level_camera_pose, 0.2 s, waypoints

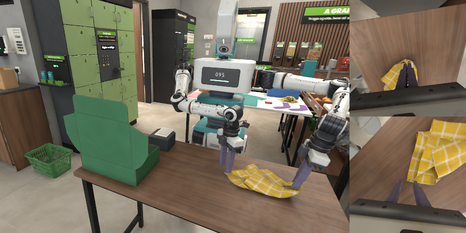R 242 520 716, 0 100 0, 32 0 -95, 40. L 473 490 574, -16 99 7, -39 0 -92, 3. Base. Camera 558, 1 36 93, 100 -2 0
R560630429500600500532500405040 L618623394484599507461500408003 B500500500

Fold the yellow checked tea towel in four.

R562632427499600500531500405040 L618622394484599507460500408006
